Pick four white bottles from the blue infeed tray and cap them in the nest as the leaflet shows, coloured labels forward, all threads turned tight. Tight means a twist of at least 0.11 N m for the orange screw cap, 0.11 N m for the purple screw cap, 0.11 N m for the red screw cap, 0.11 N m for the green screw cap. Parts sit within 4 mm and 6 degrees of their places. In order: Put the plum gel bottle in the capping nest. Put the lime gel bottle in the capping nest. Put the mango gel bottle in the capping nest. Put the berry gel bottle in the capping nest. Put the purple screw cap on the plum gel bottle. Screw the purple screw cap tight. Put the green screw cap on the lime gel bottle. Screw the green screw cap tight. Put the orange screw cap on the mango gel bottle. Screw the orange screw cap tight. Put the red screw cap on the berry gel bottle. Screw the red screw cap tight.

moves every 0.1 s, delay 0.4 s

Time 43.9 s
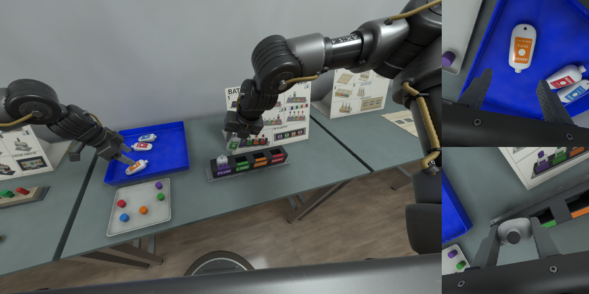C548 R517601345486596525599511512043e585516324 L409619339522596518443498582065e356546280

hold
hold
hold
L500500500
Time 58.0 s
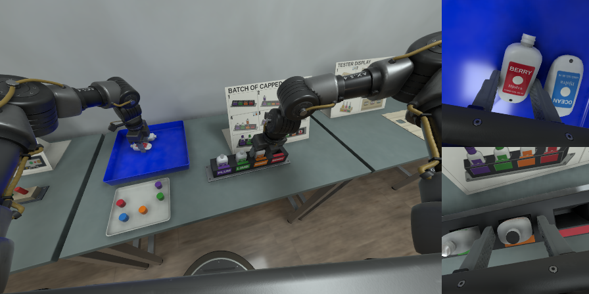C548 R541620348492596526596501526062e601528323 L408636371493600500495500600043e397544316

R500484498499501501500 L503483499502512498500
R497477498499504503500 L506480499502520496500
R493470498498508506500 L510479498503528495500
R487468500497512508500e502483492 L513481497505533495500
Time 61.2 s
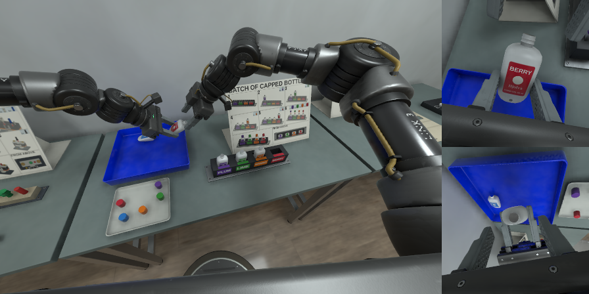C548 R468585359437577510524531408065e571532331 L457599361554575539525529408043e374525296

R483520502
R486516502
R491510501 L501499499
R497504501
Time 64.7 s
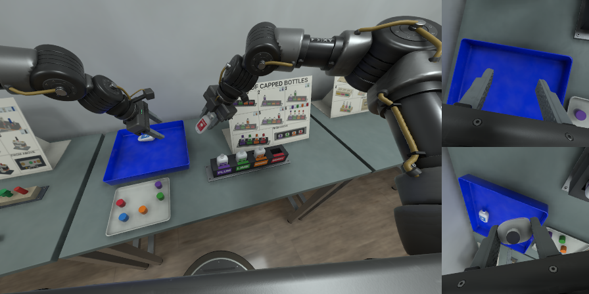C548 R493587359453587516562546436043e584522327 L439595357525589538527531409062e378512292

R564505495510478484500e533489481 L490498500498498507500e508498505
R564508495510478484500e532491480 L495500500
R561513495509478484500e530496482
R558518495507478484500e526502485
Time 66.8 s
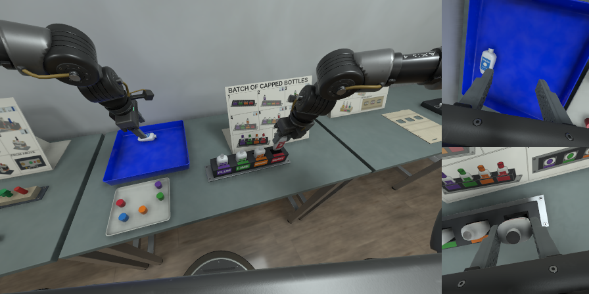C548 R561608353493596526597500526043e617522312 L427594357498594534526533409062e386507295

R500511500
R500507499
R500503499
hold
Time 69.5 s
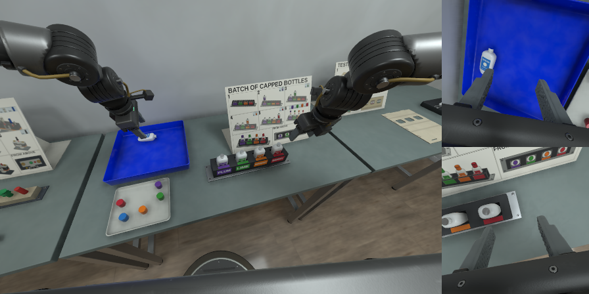C548 R576595348502594534597490523062e627514299 L427594357498594534526533409062e385507295

hold
B499500503
B498500510
B496500521
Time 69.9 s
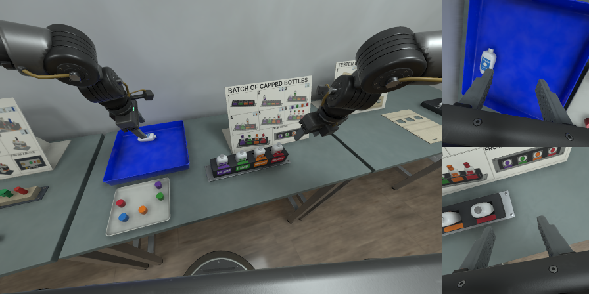C548 R578594347504594534597488522062e628514298 L427594357498594534526533409062e386507295

R498499500 B493500533
R498499500500499500500 L498500499 B491500544
R498499499 L498499498501499500500 B489500551
L499499498 B487499559
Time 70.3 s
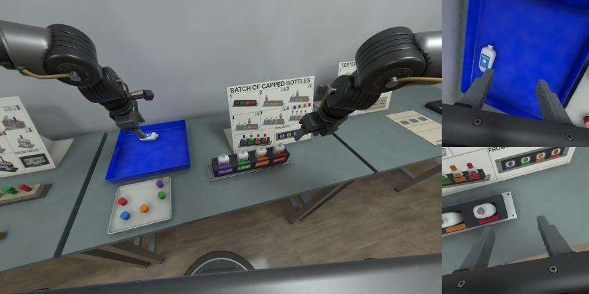C548 R578595347504594534597488522062e627514298 L426594357498594534526533409062e385507295

R499500500 B486499566
R499499500 L499500499 B486499571
B485499575
B485499577
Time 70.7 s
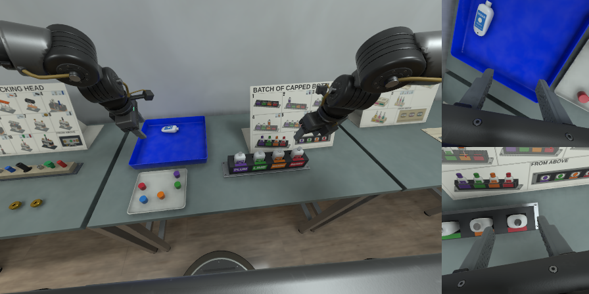C548 R578595347504594534597488523062e628514298 L426594357497594534527534410062e386507295

B485499577
B485499575
B486499570
B487499564
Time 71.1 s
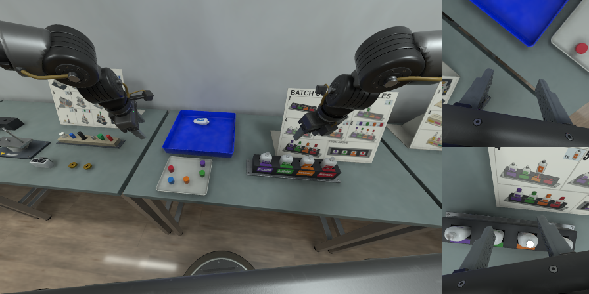C548 R578594348504594533597488523062e628514299 L426594356497594534527534410062e385507295

B489499557
B491499550
B493499539
R501501500 L501500501 B495499529
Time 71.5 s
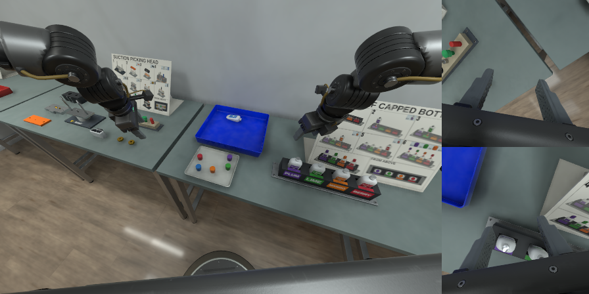C548 R578594348504594534597488522062e628514299 L426594357498594534527534410062e386507295

R502501500 L502500501 B497499518
hold
R502500500 L502500501
hold
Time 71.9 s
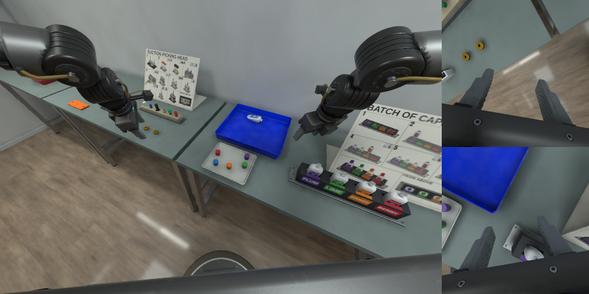C548 R578594348504594534597488522062e628514299 L426594357498594534527534410062e386507295

hold
hold
hold
hold
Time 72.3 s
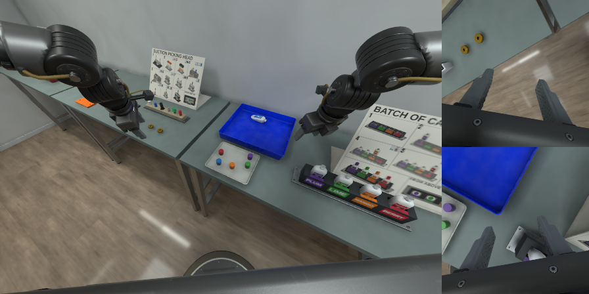C548 R578595347504594534597488522062e628514298 L427594357497594534527534410062e385507295

hold
R494504501499502501489 B500500500
R486509502499505502483
R474516505498510504500
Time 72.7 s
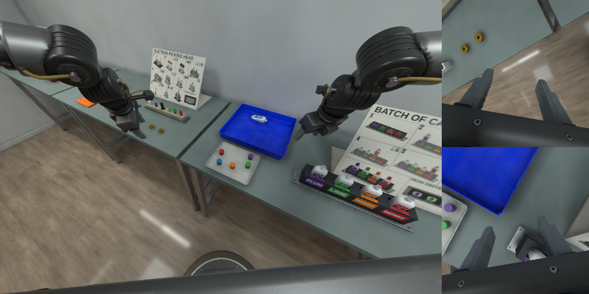C548 R578594347504594534597488522062e628514299 L427594357497594534527534410062e386507295

R464523508497515506493
R455530509495518507500
R450534509493520507500
R450536508490521506500e450517536
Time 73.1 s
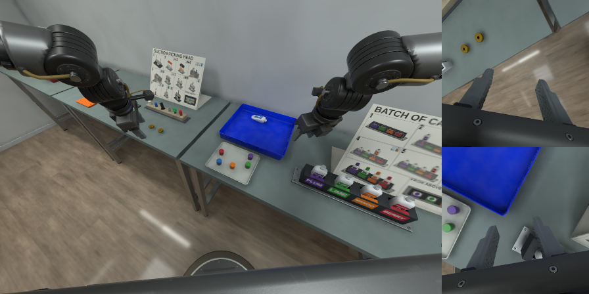C548 R573598349503595532598492515045e623515304 L427594357497594534527534410062e386507295

R450537507488521506500e449521532
R456534505487520504500
R462531503487517503500
R473523503490513502500
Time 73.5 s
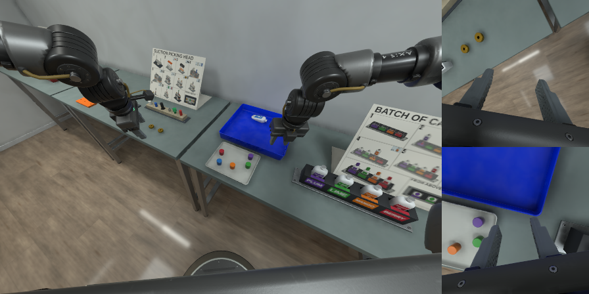C548 R553612352502598521599501487043e604521319 L427594357497594534527534410062e386507295

R484515502494508501500
R493507501497504501500
hold
hold
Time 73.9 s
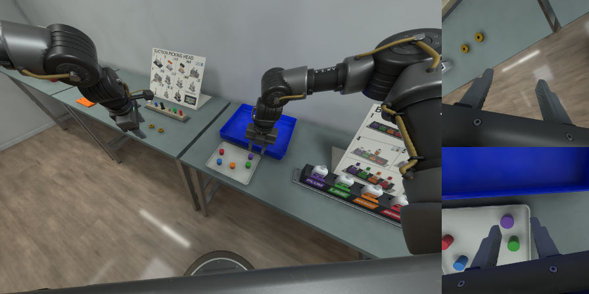C548 R537625354501600503593500462043e587531328 L427594357497594534527534410062e386507295

hold
R501505500500500500494
R501510500
R501515500
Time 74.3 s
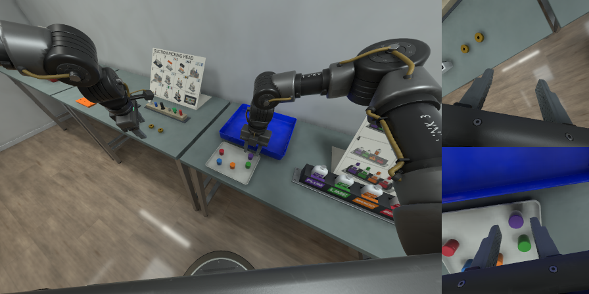C548 R535627354500600500591500459043e585533329 L427594357497594534527534410062e386507295

R501518500
R500515499
R500509499
R500503500
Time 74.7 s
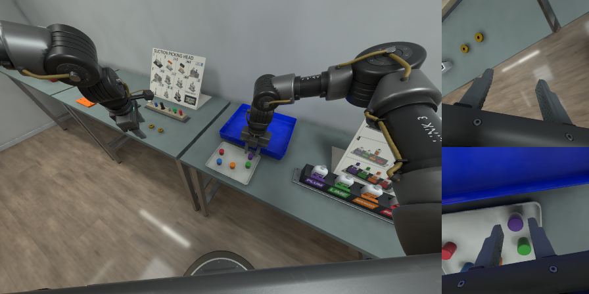C548 R535630354500600500591500459037e585535330 L427594357497594534527534410062e386507295

R500501500
hold
R500500500500500500463
hold
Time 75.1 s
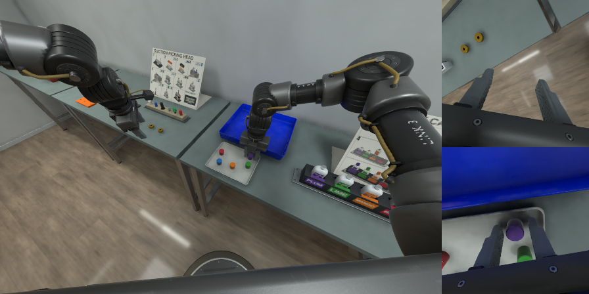C548 R535635354500600500591500459037e585538331 L427594357497594534527534410062e386507295

hold
hold
hold
hold
hold
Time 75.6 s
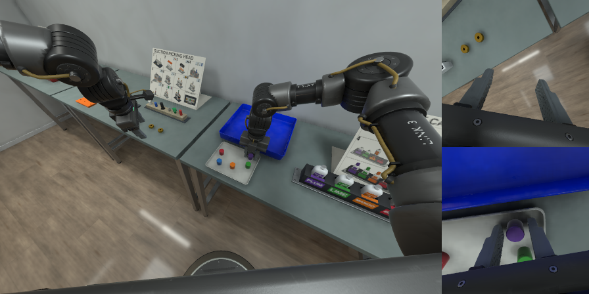C548 R535635354500600500591500459023e585539331 L427594357497594534527534410062e386507295

hold
R500496499500498500500
R501490499501495500500
R504481499503488500500
R509474497505478499500
R516469494508467497500e518468488
R523467491511457496500e525465483
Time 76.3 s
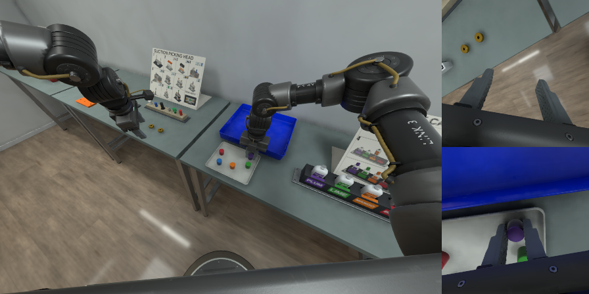C548 R535633354500600500592500462023e585537330 L427594357497594534527534410062e386507295

R530469488512453494500
R534473485512451491500
R537477484510451489500
R538480483507451488500
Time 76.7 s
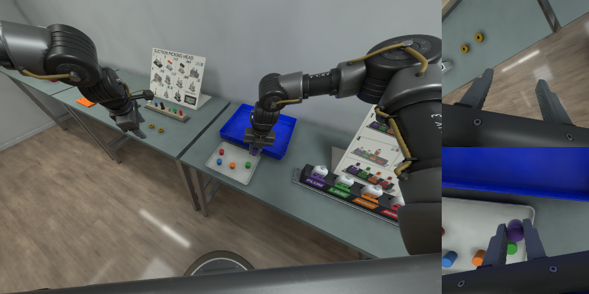C548 R540623353501600510600499498023e593525325 L427594357497594534527534410062e386507295

R539482481503450487500e543489469
R540484479499450487500e542492466
R540486478494450487500e541497466
R541488476491450488500e538500466
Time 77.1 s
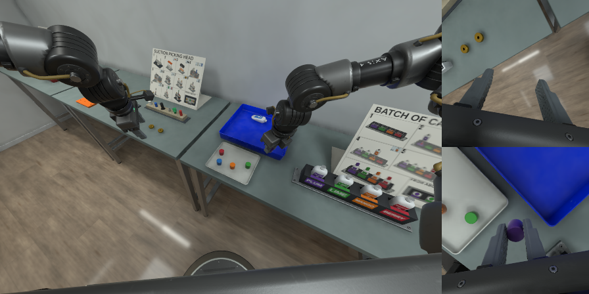C548 R555612346500596527576482563023e610517315 L427594357497594534527534410062e386507295

R541490476488450490500e533502468
R540491476487451491500e528503471
R538493478487454493500e522504476
R533495481489460496500e514503482
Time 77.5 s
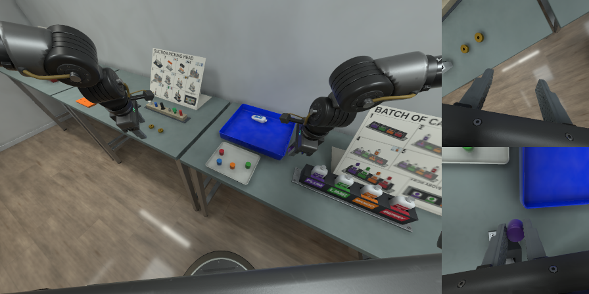C548 R572605337499597524510477597023e627515300 L427594357497594534527534410062e386507295

R524497486492470497500e511502487
R515499491495481498500
R507500496498491499500
hold
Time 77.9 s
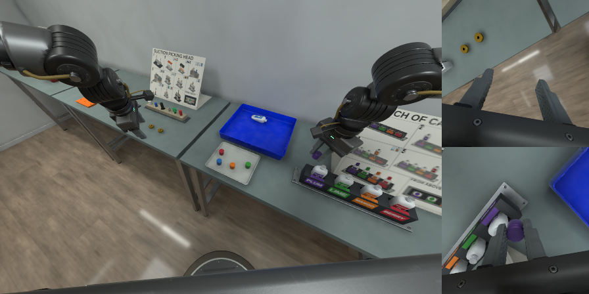C548 R588602328499600506444494583023e637517289 L427594357497594534527534410062e386507295

hold
hold
R499507500
R499514500
